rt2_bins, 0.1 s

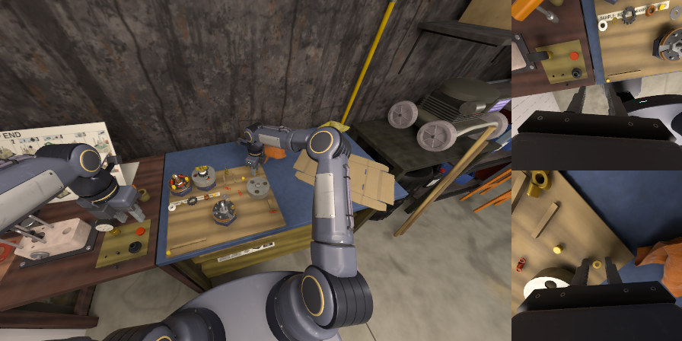R 607 -174 25, 0 0 -100, 77 -64 0, 29. L 372 254 205, 0 0 -100, -25 -97 0, 40. Base. Camera 49 -21 666, 65 -18 -74, -27 -96 0

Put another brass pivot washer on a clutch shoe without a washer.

0 128 128 128 128 128 128 222 128 128 128 128 128 128 162 128 128 128
